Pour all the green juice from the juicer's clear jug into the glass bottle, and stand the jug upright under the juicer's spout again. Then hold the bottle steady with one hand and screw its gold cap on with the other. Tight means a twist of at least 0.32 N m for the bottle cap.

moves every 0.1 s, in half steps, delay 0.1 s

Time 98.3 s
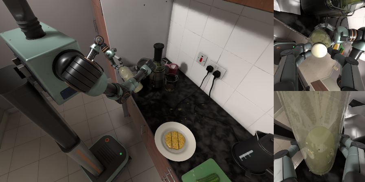C547 R483684451442579519541508591082t500449645i512547647m488547647e467638376 L460653463558575467564434461042t500530645i512471647m488472646e380647429

Lt500512500i500488500m500487500
hold
hold
hold
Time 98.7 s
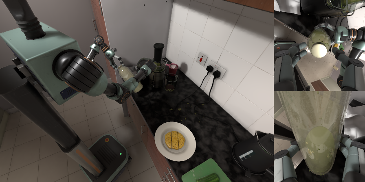C547 R483684451442579519541508591082t500449645i512547647m488547647e467638376 L460653463558575467563433461069t500544645i512458647m488457647e380647429

hold
hold
hold
hold
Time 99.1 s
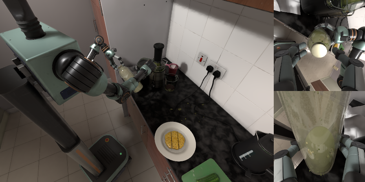C547 R483684451442579519541508591082t500449645i512547647m488548647e467638376 L460653463558575467564434461069t500544645i512457647m488457647e380647429

L496494498
L485482504
L475468510
L468460515
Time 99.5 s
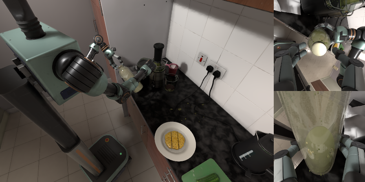C547 R483684451442579519541508591082t500449645i512547647m488547647e467638376 L458651464558575468564434461069t500544645i512457647m488457647e379647430

L470464513
L482478506
hold
L499496496
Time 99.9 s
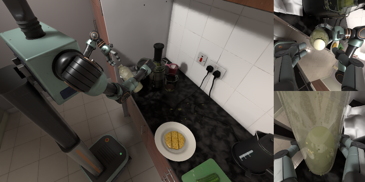C547 R482684451442579519541508591082t500449645i512547647m488548647e467638376 L453646467558575468564433461069t500544645i512457647m488457647e374646437

hold
hold
hold
hold
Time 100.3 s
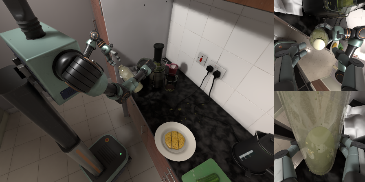C547 R483684451442579519541508591082t500449645i512547647m488548647e467638376 L454645467558575467564434461069t500544645i512457647m488457647e374646437

hold
hold
hold
hold
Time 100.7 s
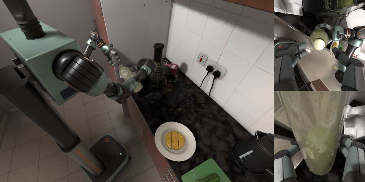C547 R483684451442579519541508591082t500449645i512547647m488548647e467638376 L454645467558575467564433461069t500544645i512457647m488457647e374646437

hold
hold
hold
hold
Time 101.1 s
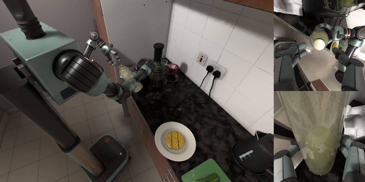C547 R483684451442579519541508591082t500449645i512547647m488548647e467638376 L454645467558575467564433461069t500544645i512457647m488457647e374646437

hold
hold
R507490492503506500500
R515488486506510501500
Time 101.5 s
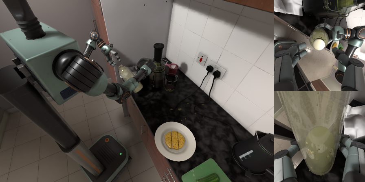C547 R483683451442579520541508591082t500449645i512547647m488548647e467638376 L454645467558575467564433461069t500544645i512457647m488457647e374646437

R521488478508514501500
R527486476511518501500
R533486471516522500500
R541486468518528501500
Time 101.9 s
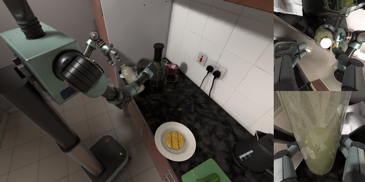C547 R488682447444576532551502586082t500449645i512547647m488547647e468641369 L454645467558575467563433461069t500544645i512457647m488457647e374646437

R543488464518530501500
R544488465517530499500
R543488464519532498500
R543490464519534495500
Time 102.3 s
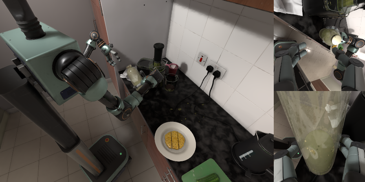C547 R497681441453571553569491572082t500449645i512547647m488547647e470646353 L454645467558575467564433461069t500544645i512457647m488457647e374646437

R541492465518534496500 L496498498
R542492467518532496500
R542492467519532495500
R540494466518534494500
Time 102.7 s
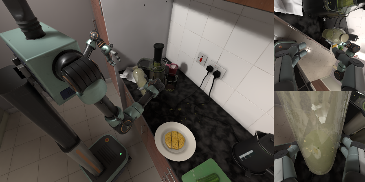C547 R507680435470563571584481552082t500449645i512547647m488547647e471647335 L454645467558575467563433461069t500544645i512457647m488457647e374646438

R540496466516534495500
R539496469515532493500
R539496469515534493500
R538496470515534493500
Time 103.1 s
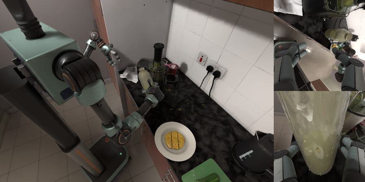C547 R517680428492555583592473527082t500449645i512547647m488547647e470646320 L454645467558575467564434461069t500544645i512457647m488457647e374646438

R538496470515534493500
R539496469515534493500
R539498469515534493500
R539498469515534493500
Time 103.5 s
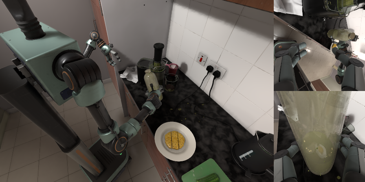C547 R527681421518544588594467497082t500449645i512547647m488547647e466644309 L454645467558575467564434461069t500544645i512457647m488457647e374646438

R538500470514536492500
R539498472514536492500
R539500472515534493500
R539500472515534493500
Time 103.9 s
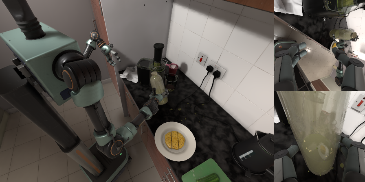C547 R536682416540534585590465473082t500448645i512547647m488547647e462644307 L454645467558575467564434461069t500544645i512457647m488457647e374646438

R539502469512536493500
R536498472512534493500
R527496479512524493500
R516496488509516495500
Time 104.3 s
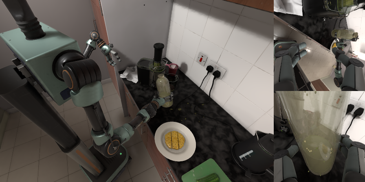C547 R545682410560524576578465449082t500448645i512547647m488547647e458645309 L454645467558575467564434461069t500544645i512457647m488457647e374646438

R514500489505514496500
R515504486502514499500
R513500487503514500500e497504512 Le501498502
R517498486506518498500
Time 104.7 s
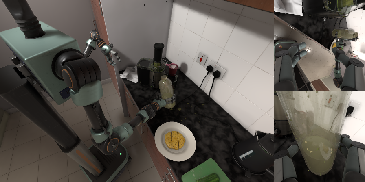C547 R549683408568521570572466440082t500448645i512547647m488547647e457645311 L454645467558575467564434461069t500544645i512457647m488457647e374645437

R530502477510528497500
R540496474512534496500
R539502472512534496500
R541500471513536495500
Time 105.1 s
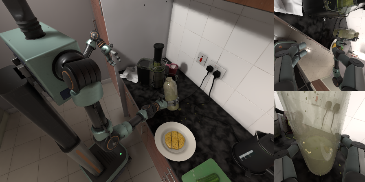C547 R556684403581514556558470424082t500449645i512547647m488547647e456647315 L454645467558575468564434461069t500544645i512457647m488457647e374646438

R541500471513536497500
R542498469513536497500
R542500469512536499500
R542498469512536499500
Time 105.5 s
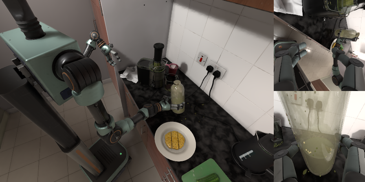C547 R566685396594508534535477409082t500449645i512547647m488547647e458648323 L454645467558575468564434461069t500544645i512457647m488457647e374646437

R544496468513534500500
R544496468514534502500
R545496467512534503500
R547496466512534506500
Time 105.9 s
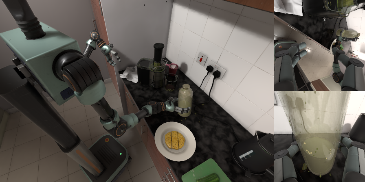C547 R578686388600507507508487401082t500449645i512547647m488547647e466648334 L454645467558575468564434461069t500544645i512457647m488457647e374646437

R547496463513534507500
R544498463513530507500
R540502466512524509500
R531506471509520508500
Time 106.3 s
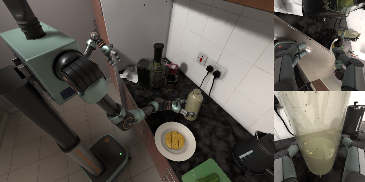C547 R587687380599512488489496401082t500449645i512547647m488547647e473646340 L454646467558575468564434461069t500544645i512457647m488457647e374646437

R524514476507514509500
R515520483506510508500
R505518491
R499514496501502502500
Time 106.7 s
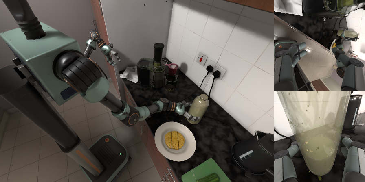C547 R593692376596518479479500402082t500449645i512547647m488547647e480644344 L454645466558575468564434461069t500544645i512457647m488457647e374646437

R496512498
R496504501
hold
hold
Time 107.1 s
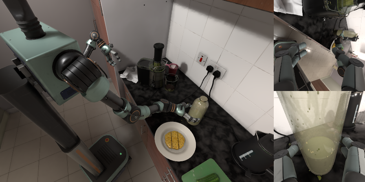C547 R593695376596519479479500402082t500449645i512547647m488547647e482642347 L454645467558575468564434461069t500544645i512457647m488457647e374646437

R496496498
hold
hold
hold
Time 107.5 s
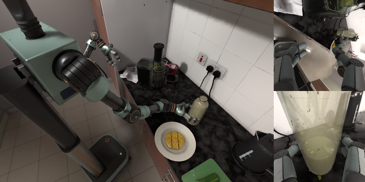C547 R593695376596519479479500402082t500449645i512547647m488547647e482642347 L454645467558575468564434461069t500544645i512457647m488457647e374646437

hold
hold
hold
hold
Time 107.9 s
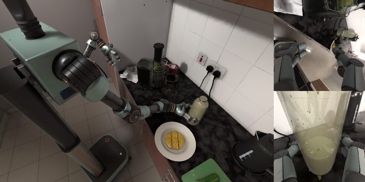C547 R593695376596519479479500402082t500449645i512547647m488547647e482642347 L454645467558575467564434461069t500544645i512457647m488457647e374646437

hold
hold
hold
hold
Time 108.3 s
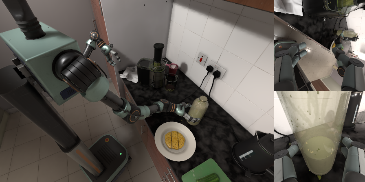C547 R593695375596519479479500402082t500449645i512547647m488547647e482642347 L454645467558575467564434461069t500544645i512457647m488457647e374646437

R497500500t500520499i500484499m500484499
Rt500503500i500497500m500497500
Rt500499500i500501500m500501500
Rt500498500i500502500m500503500
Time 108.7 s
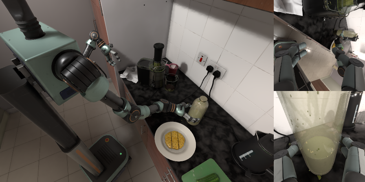C547 R593695375596519479479500402084t500447645i512548647m488548647e482642347 L453645467558575467563433461069t500544645i512457647m488457647e374646437

Rt500497500i500504500m500504500
R499498498t500495500i500506500m500506500
Rt500490500i500512500m500511500
Rt500493500i500510500m500509500
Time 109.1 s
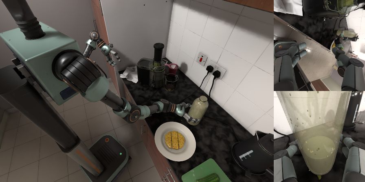C547 R593695375596519479479500402093t500443645i512553647m488553647e482642347 L454645467558575467564434461069t500544645i512457647m488457647e374646437

Rt500496500
Ri500502500
hold
hold
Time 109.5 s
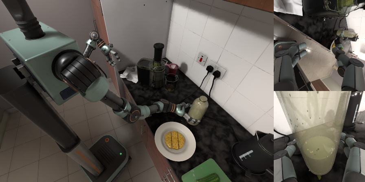C547 R593695375596519479479500402106t500438645i512561647m488560647e482642347 L453645467558575468564434461069t500544645i512457647m488457647e374646437

hold
hold
hold
hold
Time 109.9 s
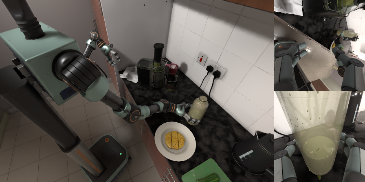C547 R593695375596519479479500402106t500437645i512561647m488560647e482642347 L454645467558575467564434461069t500544645i512457647m488457647e374646437

R493496501
R484494502
R472492504
R461490505
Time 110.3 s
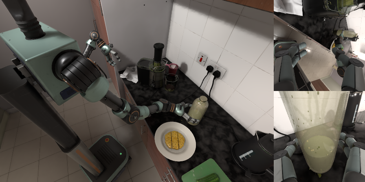C547 R590695376596519479479500402106t500437645i512561647m488560647e479644346 L454645467558575467564434461069t500544645i512457647m488457647e374646437

R449488510502500499500
R440486511
R437484511
R437486511500500500500
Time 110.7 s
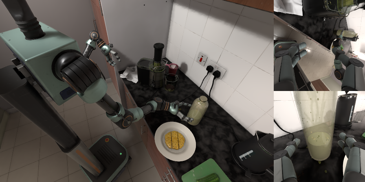C547 R580693378596519479479501402106t500437645i512561647m488560647e472646343 L453645467558575467564434461069t500544645i512457647m488457647e374646437

R451488508
R474492503
hold
hold
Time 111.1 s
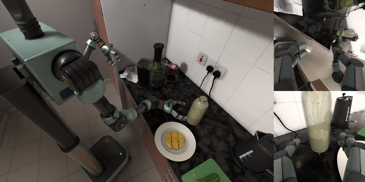C547 R572691380596519479479501402106t500437645i512561647m488560647e464649340 L453645467558575467563433461069t500544645i512457647m488457647e374646438

hold
hold
R498498501
hold
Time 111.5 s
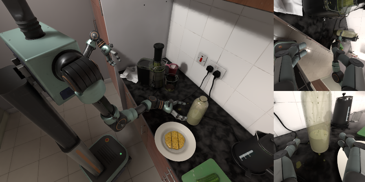C547 R572691380596519479479501402106t500437645i512561647m488560647e464649340 L454645467558575467564434461069t500544645i512457647m488457647e374646438

R498498501
hold
hold
hold
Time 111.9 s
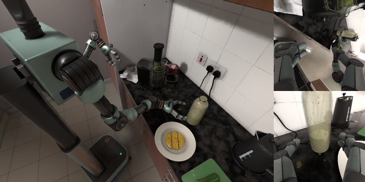C547 R572691380596519479479501402106t500437645i512561647m488560647e464649341 L453645467558575467563433461069t500544645i512457647m488457647e374646438

hold
hold
hold
hold
